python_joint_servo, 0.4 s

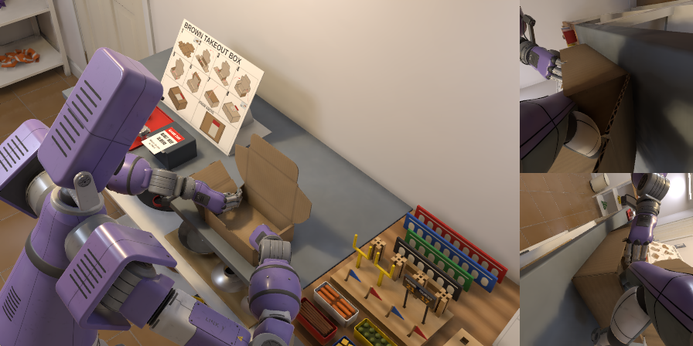R joints 63 54 -60 111 68 -38 -58, 497 -117 29, 59 4 -81, -5 100 1, 44, tips 15 19 124, 21 79 126, 4 77 125, -13 76 122. L joints 49 49 -57 115 7 -26 -36, 525 94 42, 93 4 -37, -1 100 10, 0, tips 17 -42 124, 24 -55 126, 4 -53 125, -12 -51 122. Torso joints 470. Base. Camera -172 -847 1272, 46 55 -69, 77 -63 1
right.servo_j([1.091, 0.949, -1.049, 1.938, 1.184, -0.667, -1.021])
right.gripper.move(0.044)
right.move_thumb(0.015, 0.019, 0.124)
right.move_index(0.021, 0.079, 0.126)
right.move_middle(0.004, 0.077, 0.125)
right.move_ring(-0.013, 0.076, 0.122)
left.servo_j([0.850, 0.851, -0.996, 2.012, 0.125, -0.457, -0.626])
left.gripper.move(0.000)
left.move_thumb(0.017, -0.042, 0.124)
left.move_index(0.024, -0.055, 0.126)
left.move_middle(0.004, -0.053, 0.125)
left.move_ring(-0.012, -0.051, 0.122)
torso.move(0.470)
base.move(0.000, 0.000, 0.000)

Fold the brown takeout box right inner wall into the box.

right.servo_j([1.170, 0.882, -1.065, 1.873, 1.212, -0.828, -0.957])
right.gripper.move(0.038)
right.move_thumb(0.015, 0.025, 0.125)
right.move_index(0.021, 0.078, 0.126)
right.move_middle(0.005, 0.076, 0.125)
right.move_ring(-0.013, 0.068, 0.122)
left.servo_j([0.841, 0.842, -0.994, 1.983, 0.107, -0.433, -0.630])
left.gripper.move(0.001)
left.move_thumb(0.017, -0.072, 0.109)
left.move_index(0.020, -0.039, 0.118)
left.move_middle(0.005, -0.042, 0.119)
left.move_ring(-0.012, -0.048, 0.121)
base.move(0.000, 0.000, -0.001)
